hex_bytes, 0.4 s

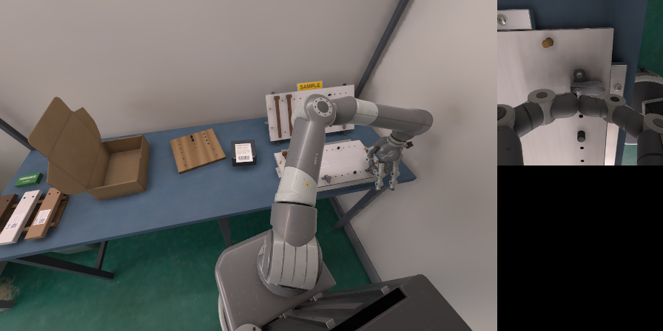R 577 704 524, 1 100 2, 12 2 -99, 0, tips 0 -13 154, 30 114 166, 0 7 155, -30 112 168. Base. Head -23 53. Camera 746, 0 80 61, 100 0 0

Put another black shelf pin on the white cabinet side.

565792667A04A5E674DF980077383080088D7908008B284F800892780800800800800800
